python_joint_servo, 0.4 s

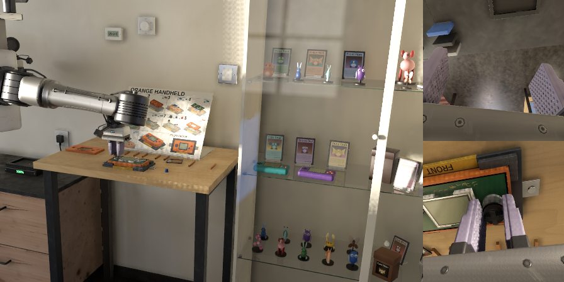R joints 75 66 -91 127 -104 82 44, 389 -294 52, 0 0 -100, -31 95 0, 22. L joints -19 111 23 113 109 -84 30, 413 443 262, 0 0 -100, 0 -100 0, 94. Torso joints 429. Base. Camera -739 -1544 527, 79 56 -25, 58 -81 3
right.servo_j([1.306, 1.153, -1.593, 2.225, -1.818, 1.430, 0.774])
right.gripper.move(0.022)
left.servo_j([-0.334, 1.944, 0.398, 1.972, 1.911, -1.471, 0.520])
left.gripper.move(0.094)
torso.move(0.429)
base.move(0.000, 0.000, 0.000)

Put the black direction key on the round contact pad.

right.servo_j([1.301, 1.153, -1.595, 2.223, -1.824, 1.425, 0.782])
right.gripper.move(0.020)
